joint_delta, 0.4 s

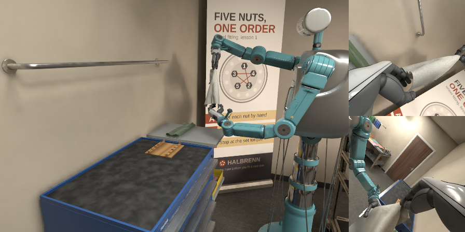R joints 99 -3 -38 21 93 -97 -65, 549 2 1382, -3 24 -97, -11 96 24, 0, tips 11 48 122, 21 47 124, 3 57 127. L joints 17 1 -6 72 119 -49 -7, 517 41 1150, 0 -93 37, -100 0 0, 23, tips 16 -30 123, 21 -67 125, 4 -69 125. Torso joints 489. Base. Camera 181 1424 1439, 40 -88 -24, -91 -42 -1

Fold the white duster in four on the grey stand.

Rt505508497i499498499m501492497 L500500500500500500500499t500499500i500502500m500502500 B500500500
